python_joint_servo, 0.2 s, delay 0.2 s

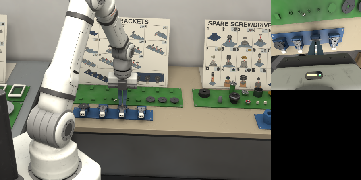R joints -19 29 118 0 32 -24, 496 148 61, 0 0 -100, 68 -74 0, 5. Torso joints 480. Base. Camera -545 -913 1024, 62 59 -52, 70 -71 2
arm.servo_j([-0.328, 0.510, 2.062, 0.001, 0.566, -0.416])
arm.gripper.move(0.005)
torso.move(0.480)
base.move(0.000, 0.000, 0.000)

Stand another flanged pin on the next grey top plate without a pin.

arm.servo_j([-0.329, 0.538, 2.065, 0.001, 0.536, -0.415])
arm.gripper.move(0.000)
